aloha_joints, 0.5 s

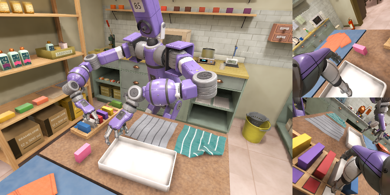R joints 93 32 -90 72 115 -65 -80, 499 -76 864, 0 0 -100, -31 95 0, 87, tips 14 -4 125, 24 98 126, 7 98 125, -10 42 56. L joints 106 62 -102 118 43 -60 72, 502 219 935, 0 0 -100, -100 0 0, 92, tips 15 7 125, 24 -101 125, 7 -100 125, -10 -40 66. Torso joints 460. Base. Camera 818 714 1449, -63 -63 -46, -72 69 4
[1.858, 1.083, -1.775, 2.067, 0.752, -1.054, 1.254, 0.96, 0.015, 0.007, 0.125, 0.024, -0.101, 0.125, 0.007, -0.100, 0.125, -0.010, -0.040, 0.066, 1.631, 0.560, -1.564, 1.258, 2.009, -1.132, -1.388, 0.91, 0.014, -0.004, 0.125, 0.024, 0.098, 0.126, 0.007, 0.098, 0.125, -0.010, 0.042, 0.056, 0.460, 0.000, 0.000, 0.000]

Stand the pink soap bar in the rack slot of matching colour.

[1.857, 1.082, -1.776, 2.065, 0.752, -1.053, 1.254, 0.96, 0.015, 0.007, 0.125, 0.024, -0.101, 0.126, 0.007, -0.100, 0.125, -0.010, -0.040, 0.066, 1.696, 0.564, -1.562, 1.337, 1.960, -1.031, -1.105, 1.00, 0.015, -0.009, 0.124, 0.024, 0.104, 0.125, 0.007, 0.104, 0.125, -0.010, 0.040, 0.065, 0.461, 0.000, 0.000, 0.000]
